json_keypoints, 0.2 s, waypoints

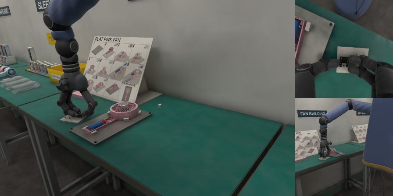R 662 36 14, -1 0 -100, -17 98 0, 22, tips 0 -23 158, 15 21 159, -15 21 159. Base. Camera 148 -634 376, 77 52 -36, 54 -84 -7
{"arm": {"points": [662.3, 35.9, 134.3, 665.3, 15.3, 14.3, 658.0, 56.7, 14.4], "thumb": [0.0, -23.1, 157.7], "index": [15.2, 21.3, 159.4], "middle": [-15.2, 21.4, 159.1]}, "base": [0.0, 0.0, 0.000]}

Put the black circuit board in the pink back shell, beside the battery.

{"arm": {"points": [662.3, 35.8, 134.4, 664.7, 18.2, 14.3, 658.5, 53.6, 14.4], "thumb": [0.0, -18.8, 158.6], "index": [15.2, 17.0, 160.3], "middle": [-15.2, 17.2, 160.0]}}
